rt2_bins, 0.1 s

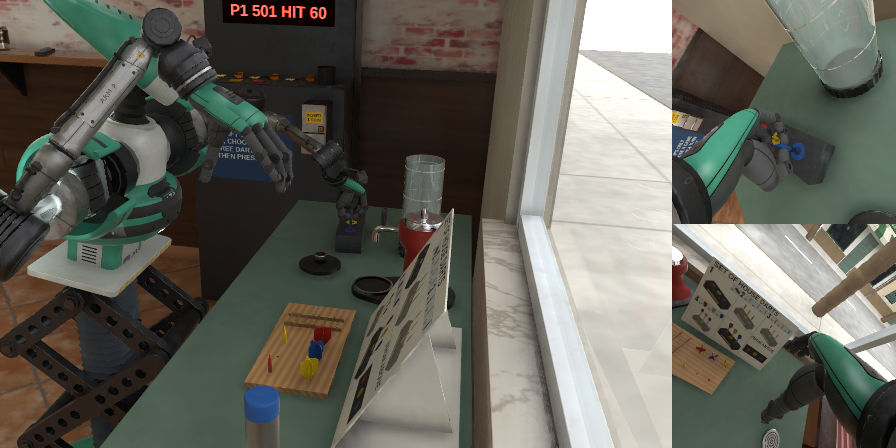R 402 -327 406, 0 0 -100, 100 0 0, 96, tips 15 -12 123, 21 106 124, 4 106 125, -13 107 122, -28 104 102. L 463 396 78, -10 5 -99, -53 -85 1, 0, tips 17 -37 105, 23 -54 107, 6 -43 66, -10 -41 58, -21 -40 53. Base. Camera 662 -1153 669, -14 92 -36, 99 16 2

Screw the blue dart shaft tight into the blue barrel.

0 128 128 128 128 128 128 0 128 128 128 128 128 128 128 128 128 128 128 128 128 128 128 129 128 128 127 128 83 255 128 128 128 128 128 128 128 128 128 128 128 128 128 128 128 128 128 128
